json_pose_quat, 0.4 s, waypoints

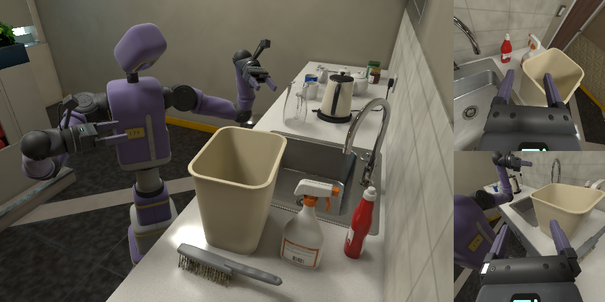R 351 -69 344, -20 98 -7, 98 20 -3, 68. L 274 377 381, 97 3 -25, 7 -98 17, 50. Camera 1081 -52 701, -80 30 -52, 35 94 0
{"right": {"position": [0.351, -0.069, 0.344], "rotation": [0.533, -0.471, -0.560, -0.425], "gripper": 0.068}, "left": {"position": [0.274, 0.377, 0.381], "rotation": [0.046, 0.785, 0.083, 0.612], "gripper": 0.050}}

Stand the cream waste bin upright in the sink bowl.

{"left": {"position": [0.280, 0.373, 0.378], "rotation": [0.031, 0.816, 0.198, 0.542]}}
